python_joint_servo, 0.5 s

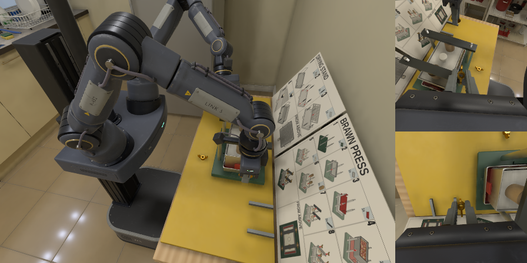R joints -18 44 -19 81 -8 58 6, 548 -176 134, 0 0 -100, -5 100 0, 16. L joints 41 36 57 114 -15 30 122, 448 59 194, 19 -68 -71, -96 -27 0, 16. Torso joints 541. Base. Camera 514 -540 665, -20 69 -70, 97 24 -5
right.servo_j([-0.311, 0.773, -0.325, 1.415, -0.146, 1.009, 0.098])
right.gripper.move(0.016)
left.servo_j([0.710, 0.623, 0.994, 1.996, -0.265, 0.522, 2.136])
left.gripper.move(0.016)
torso.move(0.541)
base.move(0.000, 0.000, 0.000)

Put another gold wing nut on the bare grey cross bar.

right.servo_j([-0.443, 0.915, -0.300, 1.062, -0.111, 1.279, 0.267])
right.gripper.move(0.000)
left.servo_j([0.711, 0.623, 0.995, 1.996, -0.265, 0.522, 2.135])
left.gripper.move(0.000)
